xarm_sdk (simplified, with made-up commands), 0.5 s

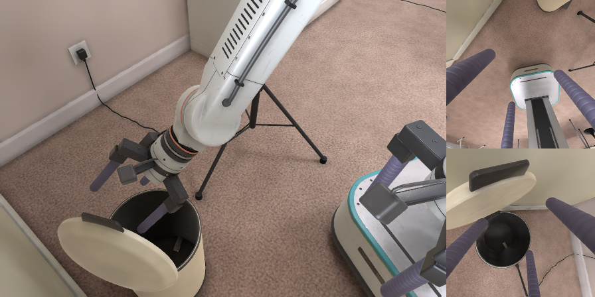R 821 -249 560, 67 -6 -74, 70 -25 66, 116. L 512 45 740, 0 0 -100, 0 -100 0, 116. Camera 764 87 1075, -24 -58 -78, -93 37 1
right.set_servo_cartesian([821.3, -248.7, 560.3, 137.9, -7.3, 77.0])
right.set_gripper_position(850)
left.set_servo_cartesian([511.9, 44.8, 739.8, -179.9, 0.0, 0.0])
left.set_gripper_position(850)

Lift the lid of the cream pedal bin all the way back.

right.set_servo_cartesian([843.8, -219.4, 564.1, 137.7, -6.7, 77.0])
left.set_servo_cartesian([511.8, 44.6, 740.2, -180.0, 0.0, 0.0])
